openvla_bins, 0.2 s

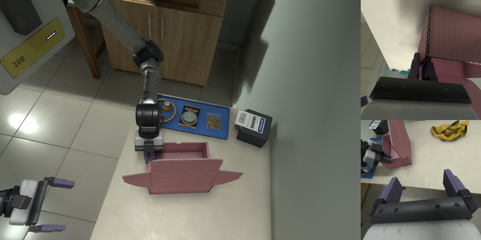R -296 218 583, 83 27 49, 3 85 -52, 94. L -108 137 817, -3 88 47, 100 -1 8, 9. Base. Camera 856, 7 -53 -85

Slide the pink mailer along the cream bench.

128 128 128 128 128 128 255 125 141 119 131 109 97 18 128 128 128
